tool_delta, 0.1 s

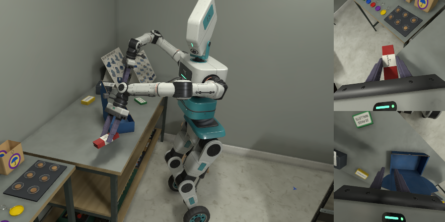R -232 611 1556, -22 97 -6, 30 1 -96, 35. L -233 700 1008, -29 85 -44, -69 14 71, 46. Base. Camera 1663, 4 46 89, 100 -9 0

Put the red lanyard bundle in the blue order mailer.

R500500500 L453525477506497496498 B500500500
